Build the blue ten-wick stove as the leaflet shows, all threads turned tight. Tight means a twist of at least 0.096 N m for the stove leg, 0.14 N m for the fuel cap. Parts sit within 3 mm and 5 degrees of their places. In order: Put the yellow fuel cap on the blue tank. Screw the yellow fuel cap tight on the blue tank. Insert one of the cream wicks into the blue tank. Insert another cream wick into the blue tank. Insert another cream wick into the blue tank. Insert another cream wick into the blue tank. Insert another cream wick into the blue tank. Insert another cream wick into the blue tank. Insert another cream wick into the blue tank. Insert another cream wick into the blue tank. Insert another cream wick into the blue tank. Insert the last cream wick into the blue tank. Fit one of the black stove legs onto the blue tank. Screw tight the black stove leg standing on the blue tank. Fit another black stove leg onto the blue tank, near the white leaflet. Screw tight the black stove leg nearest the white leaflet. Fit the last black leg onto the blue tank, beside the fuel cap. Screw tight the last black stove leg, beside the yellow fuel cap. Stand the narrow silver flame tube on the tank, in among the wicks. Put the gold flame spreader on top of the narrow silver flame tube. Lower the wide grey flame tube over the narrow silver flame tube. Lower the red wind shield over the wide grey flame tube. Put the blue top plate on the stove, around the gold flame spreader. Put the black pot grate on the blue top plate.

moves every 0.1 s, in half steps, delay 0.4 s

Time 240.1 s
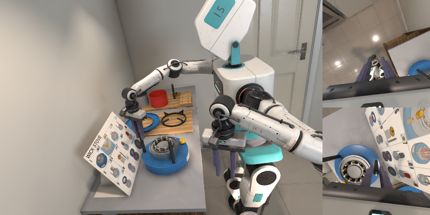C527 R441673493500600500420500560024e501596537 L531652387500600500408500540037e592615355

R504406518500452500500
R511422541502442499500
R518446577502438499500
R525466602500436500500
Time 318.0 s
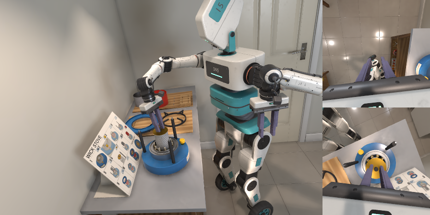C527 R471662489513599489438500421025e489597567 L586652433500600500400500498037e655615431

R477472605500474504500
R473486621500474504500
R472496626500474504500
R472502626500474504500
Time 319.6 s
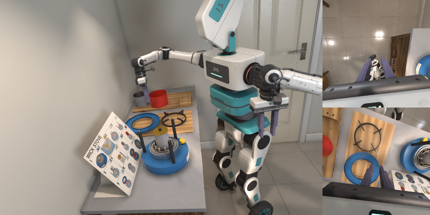C527 R451657576507600494505494400025e490597638 L586652433500600500400500498037e655615431

R474524623502474506500e537514542
R474524623502474506500e532516535
R474524623503474503500e527516526
R471526622503472503500e520514518
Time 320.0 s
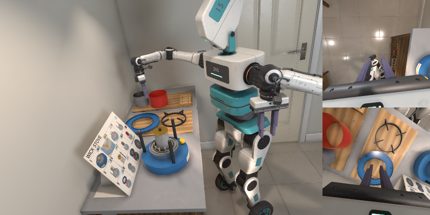C527 R444662607505600496527495404025e500603654 L586652433500600500400500498037e655615431

R471528622501472504500e516510513
R473530621503474503500e511504507
R473532621503474503500
R474532612503476503500
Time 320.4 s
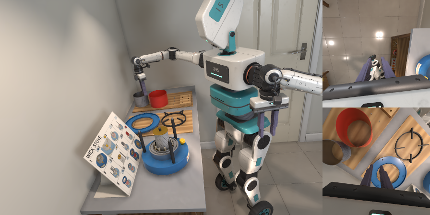C527 R437668633503600498546497411025e506606660 L586652433500600500400500498037e655615431

R478532596503482503500
R483532568503488503500
R489530534
R495520510
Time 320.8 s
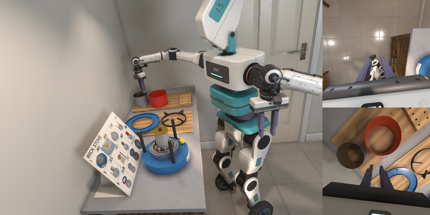C527 R432674657501600499560498420025e507607660 L586652433500600500400500498037e655615431

R498510501
hold
hold
hold
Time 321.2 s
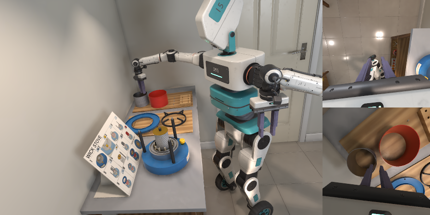C527 R429681669500600500566500425025e503609658 L586652433500600500400500498037e655615431

hold
R501508497
R501520497
R502536499
R500544500
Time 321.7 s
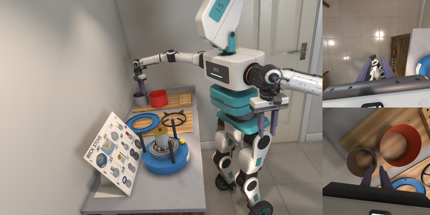C527 R429681669500600500566500425025e503609658 L586652433500600500400500498037e655615431

R500538500
R498524501500498500475
R498512501
hold
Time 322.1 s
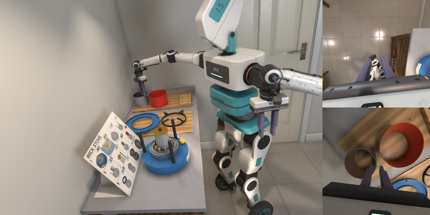C527 R430685669500600500566500425025e503611658 L586652433500600500400500498037e655615431

hold
R500500500
hold
hold
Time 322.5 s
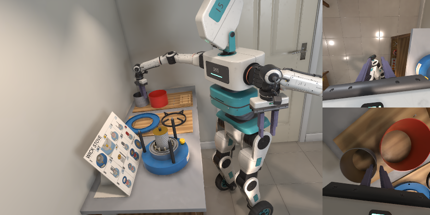C527 R429691669500600500566500425025e503612657 L586652433500600500400500498037e655615431

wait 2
R500482500
R502460499500496500500
R502426495501494502500
R503400486500492500500
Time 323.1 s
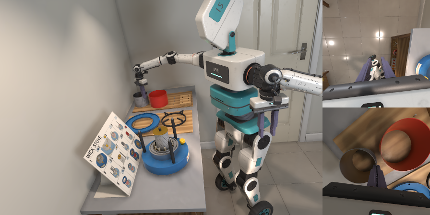C527 R429691669500600500566500425002e502612657 L586652433500600500400500498037e655615431

R509396467500492500500
R515408443500490500500
R522422421500490500500
R528434404500492500500
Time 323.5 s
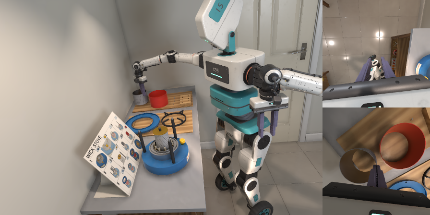C527 R430683668500600500568500427002e504610658 L586652433500600500400500498037e655615431

R532446392500492500500
R534456387499492498500e499488498
R535462382497492499500e493482492
R534466379497490499500e489482487
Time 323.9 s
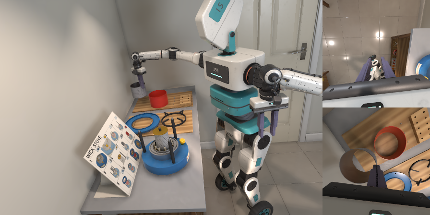C527 R433663657500600500573500432002e507606661 L586652433500600500400500498037e655615431

R535472378499490498500e479480478
R535474378500492500500
R535476378498492501500
R535476378497490499500
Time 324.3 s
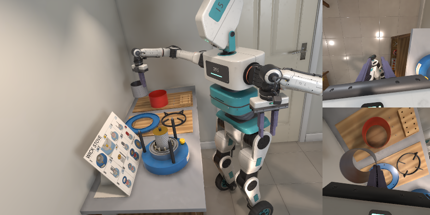C527 R440652633500600501577501436002e508603661 L586652433500600500400500498037e655614431

R533478377497490499500
R533480377500492500500
R535480378500492500500e464466437
R536480380498492501500
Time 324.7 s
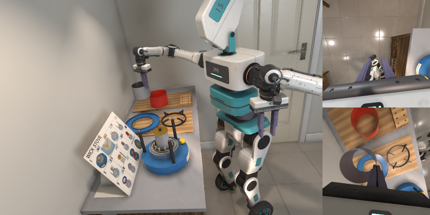C527 R448646607499600501581501441002e503599655 L586652433500600500400500498037e655615431

R536480380498492501500
R535482378500490500500
R534482379500490500500
R534482380498492501500e479470405
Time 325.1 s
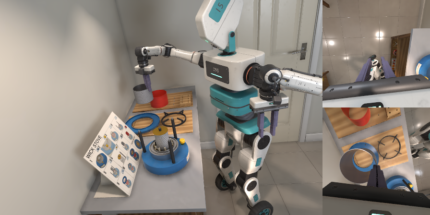C527 R456642581500600501585500447002e494593643 L586652433500600500400500498037e655615431

R534482380498492501500e488472404
R536484380499492503500e495472395
R536486380499492503500
R534484379498490501500
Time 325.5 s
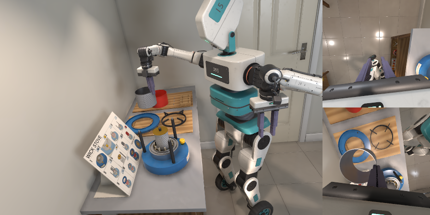C527 R464638554501600501588500453002e487587623 L586652433500600500400500498037e655615431

R534486379498490501500
R534488380501492502500
R534490380499492503500
R533494383498492501500
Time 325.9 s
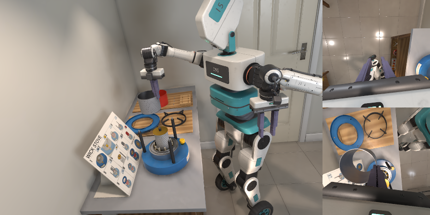C527 R472635528500600501591500458002e486581600 L586652433500600500400500498037e655615431

R529504400498494501500
R521514424499496503500
R510522458
R501526487
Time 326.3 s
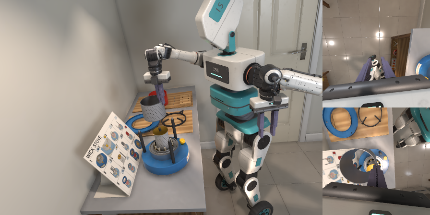C527 R481632498501600500594499465002e495580567 L586652433500600500400500498037e655615431

R497518499
hold
hold
hold
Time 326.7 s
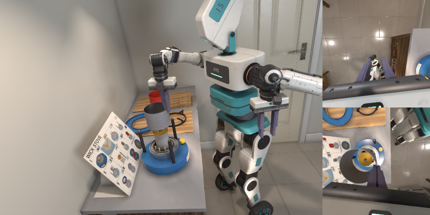C527 R486636484500600500595500468002e500584557 L586652433500600500400500498037e655615431

R499498503501498502500
hold
hold
hold
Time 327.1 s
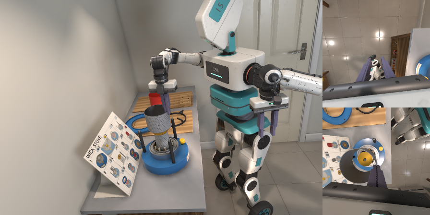C527 R485637485500600500595500467002e500584557 L586652433500600500400500498037e655615431

R500514500
R498532501
R499554503
R499570503
R500580500
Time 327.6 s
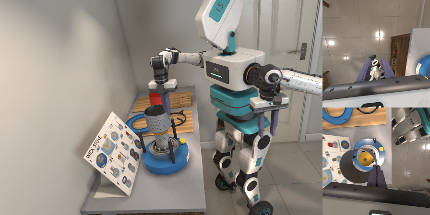C527 R485637485500600500595500468002e499584557 L586652433500600500400500498037e655615431

R500580500
R500576500
R498566501
R500550500
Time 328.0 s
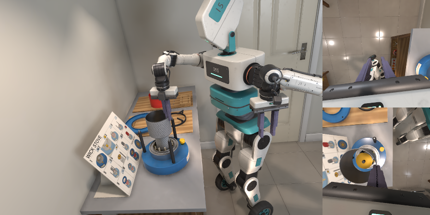C527 R485648485500600500595500468002e496589559 L586652433500600500400500498037e655615431

R500532500
R500516500
hold
hold
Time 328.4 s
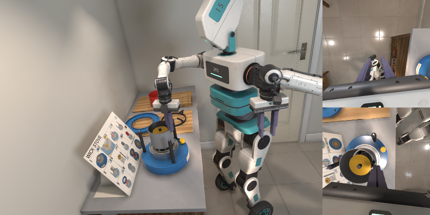C527 R485665485500600500595500468002e493597560 L586652433500600500400500498037e655615431

R500500500500500500510
R500500500500500500507
hold
hold
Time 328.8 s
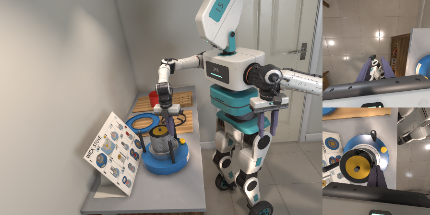C527 R485670485500600500595500468002e493599560 L586652433500600500400500498037e655615431

hold
hold
R500498500
R500482500
R501460502
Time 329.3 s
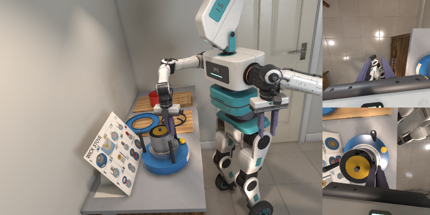C527 R485670485500600500595500468008e493599559 L586652433500600500400500498037e655615431

R501440508
R500432522500500500518
R498450558e479460557
R495478596
R494498620
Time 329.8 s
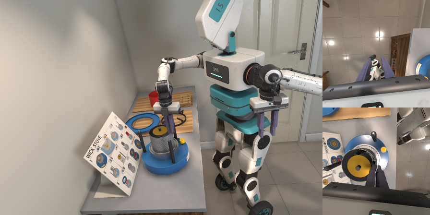C527 R485666485500600500595500468008e493597560 L586652433500600500400500498037e655615431

R495506630
R496510632
R496512632
R496514632
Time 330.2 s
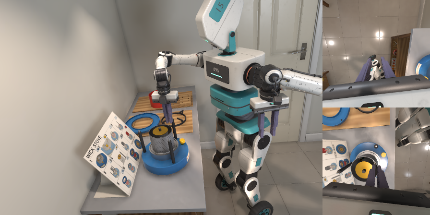C527 R484655497499600500595501468008e489589572 L586652433500600500400500498037e655615431

R497516634
R497516634e522514628
R494514632e534516626
R494514632
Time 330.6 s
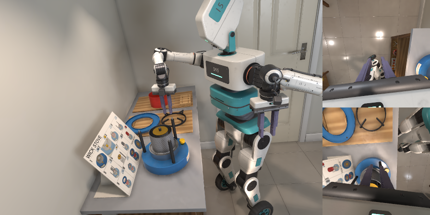C527 R483657525499600499595500468026e483589601 L586652433500600500400500498037e655615431

R496516632
R497516634
R494516632
R496516632
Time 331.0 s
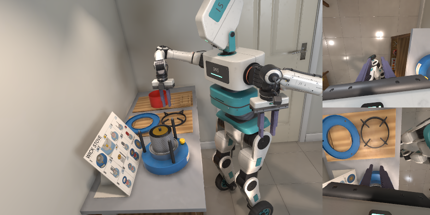C527 R482660554499600499595500468026e487593629 L586652433500600500400500498037e655615431

R497516634
R495516634
R495516634
R494516632
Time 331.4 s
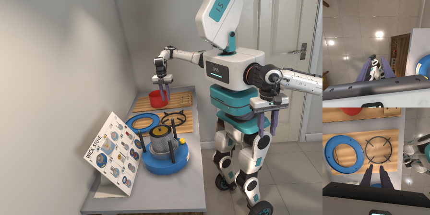C527 R481663582500600499595500468026e501602655 L586652433500600500400500498037e655615431

R496516632e592544534
R497518634e581544523
R496518632e570534515
R496520632e562514511
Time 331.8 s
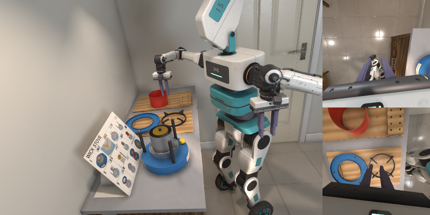C527 R479667614500600499595500468026e528614673 L586652433500600500400500498037e655615431

R496524625e552502508
R496532604e538500505
R498538574e520502501
R498540539
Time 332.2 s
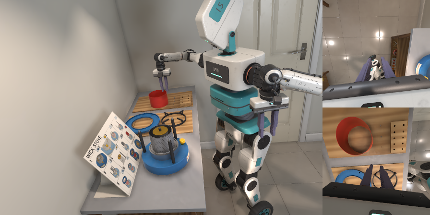C527 R478670642500600499595500468026e544621677 L586652433500600500400500498037e655615431

R499536513
R499522503
hold
hold
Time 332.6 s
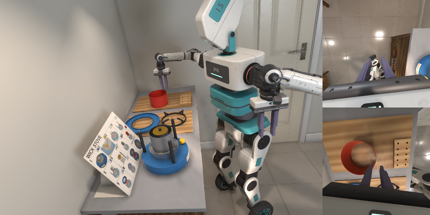C527 R478676660500600499595499468026e550621678 L586652433500600500400500498037e655615431

hold
hold
R502510499
R504522499500502500500
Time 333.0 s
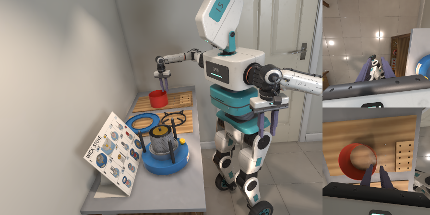C527 R477681662500600500595500468026e550621678 L586652433500600500400500498037e655615431

R502534499
R500542500
R500538500
R500524500500500500474e497506499
R500512500
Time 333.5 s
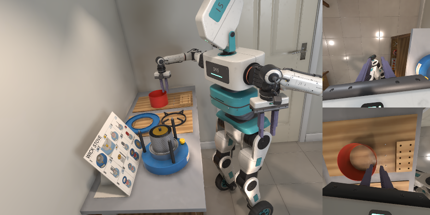C527 R478683662500600500595500468026e551621678 L586652433500600500400500498037e655615431

R500506500
hold
hold
hold
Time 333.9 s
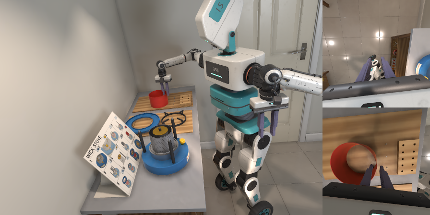C527 R478691662500600500595500468026e551621678 L586652433500600500400500498037e655615431

hold
R501488491
R500474478
R501458446
R502448414e476498498
R503446394e460494496
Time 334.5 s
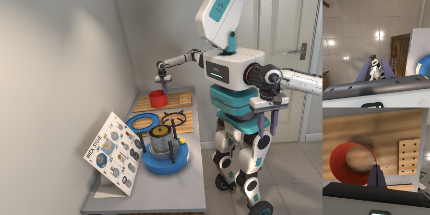C527 R478692662500600500595500467002e551621678 L586652433500600500400500498037e655615431

R505448387e451486495
R506450385e438482489
R506452385e430480485
R503452383
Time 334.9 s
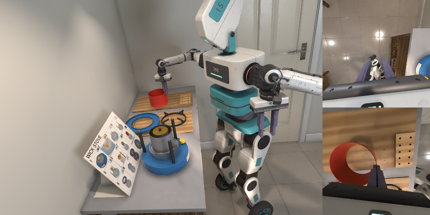C527 R478682648500600500595500467002e545620678 L586652433500600500400500498037e655615431

R505456383
R504456381
R504456381
R504456381
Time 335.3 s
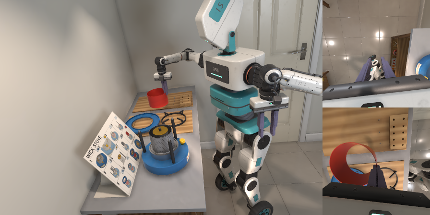C527 R480673626500600501595500467002e534617676 L586652433500600500400500498037e655615431

R504456381e416446429
R505458383
R505458383
R504460381
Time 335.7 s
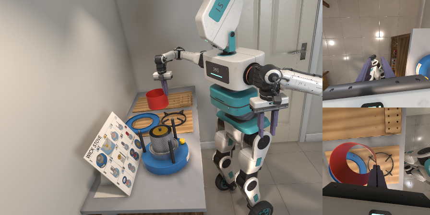C527 R481664600501600501595500467002e514608666 L586652433500600500400500498037e655615431

R504460381
R506460380
R506462380e469456388
R504462381e479460388
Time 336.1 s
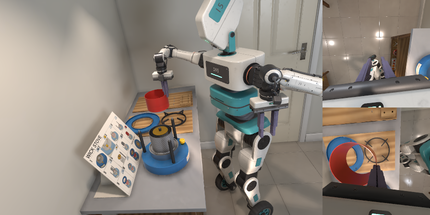C527 R483655575501600501595499467002e496596647 L586652433500600500400500498037e655615431

R504464381e489464386
R506466380
R506466380
R504468381
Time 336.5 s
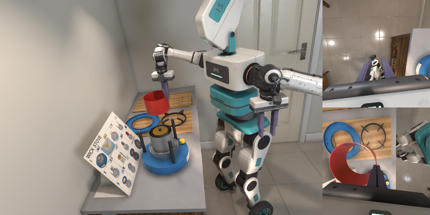C527 R485645545501600501595499467002e486585616 L586652433500600500400500498037e655615431

R504470381
R504474379
R504480381
R503492394
